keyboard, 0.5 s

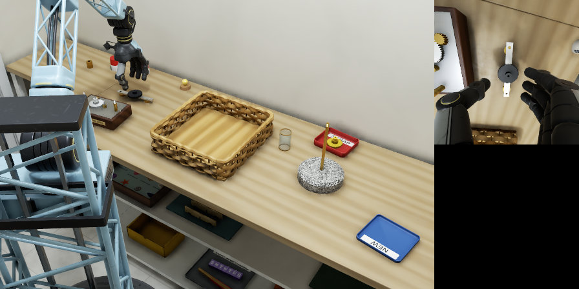R -373 989 1764, 1 100 4, 44 -4 89, 67, tips 0 -46 176, 30 44 178, 0 44 178, -30 44 178. Base. Camera 1887, -1 60 80, 100 2 0

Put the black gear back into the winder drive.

> d2 f21 w2 k1
